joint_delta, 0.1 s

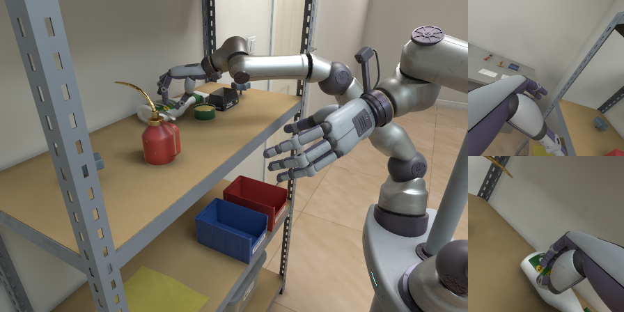R joints -19 42 54 -49 35 35, 764 -161 1167, 41 1 -91, 91 1 41, 22, tips 16 34 137, 24 67 138, 5 78 138, -17 105 134. L joints -40 -11 106 101 -75 -33, 415 248 1253, 87 -17 -47, -18 -98 2, 106, tips 16 12 135, 28 -114 137, 6 -115 138, -18 -115 134. Camera 416 772 1504, 14 -87 -47, -99 -16 0

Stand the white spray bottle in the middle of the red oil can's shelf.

R500500500499500501492t500503500i499494500m500495500r500497500 Lt500500500i500500500m500500500r500500500
